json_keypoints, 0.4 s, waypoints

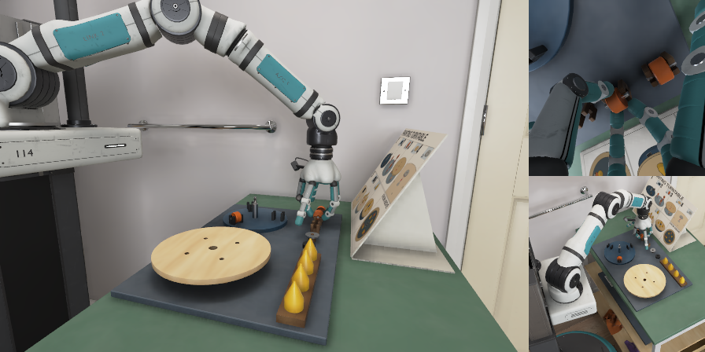R 592 413 42, 0 0 -100, 99 16 0, 25, tips 0 -20 145, 106 -35 135, 12 17 146, -12 17 146, -106 -35 135. Base. Camera 793 -312 288, -44 88 -19, 89 45 0
{"arm": {"points": [591.4, 412.7, 161.6, 569.5, 409.3, 41.5, 613.6, 416.7, 41.6], "thumb": [0.0, -19.7, 145.4], "index": [106.4, -34.9, 134.8], "middle": [12.2, 16.9, 146.0], "ring": [-11.9, 16.8, 146.4], "little": [-106.4, -34.9, 134.8]}, "base": [0.0, 0.0, 0.000]}

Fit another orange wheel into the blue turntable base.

{"arm": {"points": [574.0, 412.6, 209.3, 558.1, 408.2, 89.5, 586.9, 414.5, 89.1], "thumb": [0.0, -12.1, 141.5], "index": [98.4, -32.3, 140.3], "middle": [7.3, 10.0, 142.4], "ring": [-6.6, 9.2, 142.0], "little": [-98.4, -32.3, 140.3]}}
